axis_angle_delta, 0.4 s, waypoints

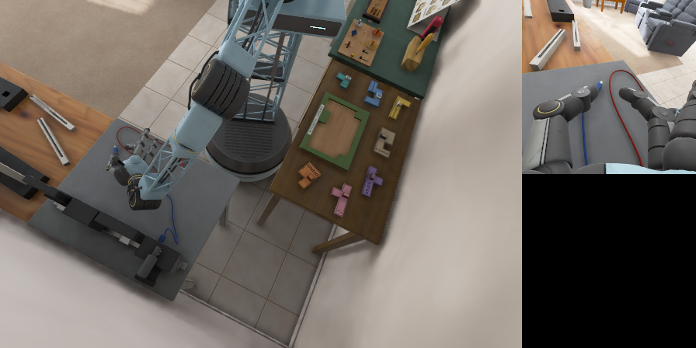R 518 -528 63, -74 -53 -40, -63 77 15, 32, tips 0 -29 176, 30 125 157, 0 27 178, -30 125 157. Base. Camera 988 -112 1113, -37 11 -92, -3 99 13

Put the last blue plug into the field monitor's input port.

position: -0.8 -3.3 -3.0; rotation: 0.46 -0.34 -0.82 1.8; gripper: 3.2; thumb: 0.0 0.0 0.0; index: 0.0 0.0 0.0; middle: 0.0 0.0 0.0; ring: 0.0 0.0 0.0
